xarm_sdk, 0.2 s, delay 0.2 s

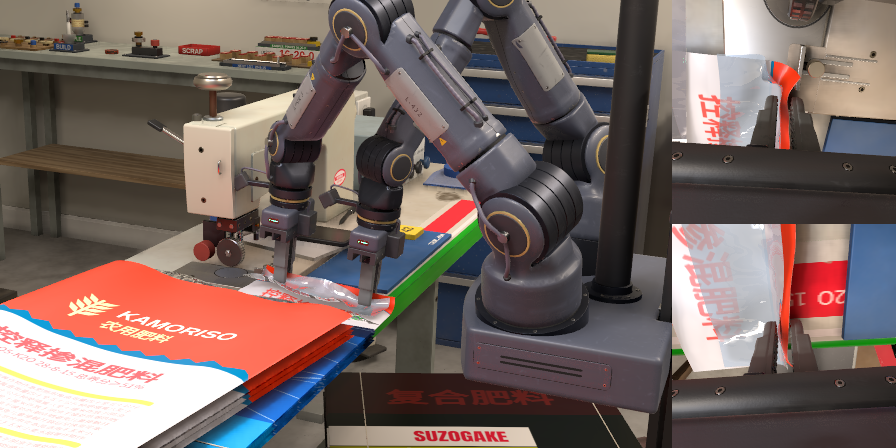R 339 74 15, 10 0 -100, 2 -100 1, 12. L 490 73 30, 9 -1 -100, 2 -100 1, 12. Base. Camera -225 1556 586, 37 -89 -28, -92 -39 2
right.set_servo_cartesian([339.1, 74.2, 15.0, 179.7, -5.5, 1.4])
right.set_gripper_position(93)
left.set_servo_cartesian([489.7, 72.8, 29.8, 179.3, -5.1, 1.4])
left.set_gripper_position(93)
base.move(0.0, 0.0, 0.0)

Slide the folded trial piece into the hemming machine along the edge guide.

right.set_servo_cartesian([338.4, 70.2, 16.7, 179.7, -5.6, 1.4])
left.set_servo_cartesian([489.3, 69.0, 31.2, 179.2, -5.1, 1.3])
base.move(0.2, 0.0, 0.0)
